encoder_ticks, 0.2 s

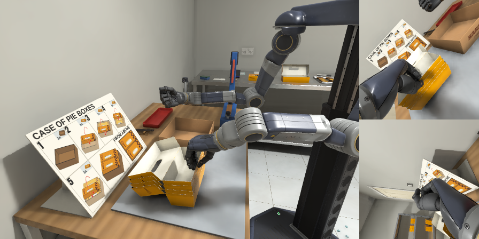R joints 59 26 -37 66 129 -47 11, 604 -357 272, 50 71 50, 86 -45 -23, 0, tips 35 65 102, 20 42 64, 6 40 64, -10 37 59, -22 37 55. L joints -4 46 -15 54 47 -65 -53, 628 -21 116, 12 -16 -98, -45 87 -20, 0, tips 16 -44 123, 18 -56 125, 4 -52 125, -12 -47 121, -27 -51 109. Torso joints 687. Base. Camera 918 470 514, -39 -84 -39, -90 43 -2
2723,2341,1632,2797,3511,1509,2176,0,35,65,102,20,42,64,6,40,64,-10,37,59,-22,37,55,2007,2566,1881,2663,2578,1311,1446,0,16,-44,123,18,-56,125,4,-52,125,-12,-47,121,-27,-51,109,687,0,0,2048

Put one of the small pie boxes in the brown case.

2724,2339,1632,2799,3510,1508,2177,0,35,65,102,20,42,64,6,40,64,-10,37,58,-22,37,55,1992,2610,1870,2620,2559,1290,1480,0,9,-72,107,19,-36,115,5,-41,119,-12,-44,119,-27,-51,109,687,0,0,2048
